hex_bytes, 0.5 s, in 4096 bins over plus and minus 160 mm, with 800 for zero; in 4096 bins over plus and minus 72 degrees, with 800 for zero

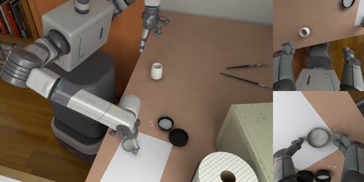R -20 887 560, -1 100 0, -50 -1 87, 81, tips 0 -50 146, 12 49 147, -12 49 147. L 67 619 920, 0 100 0, -53 0 -85, 126, tips 0 75 145, 12 -74 147, -12 -74 147. Camera 1728, 1 71 70, 100 -1 0

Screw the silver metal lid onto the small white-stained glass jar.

8077FA84C8088047FF5C480081A8008007F27FF8007EC7FE7FB7FE7FE800800800000800800800800800800800800800
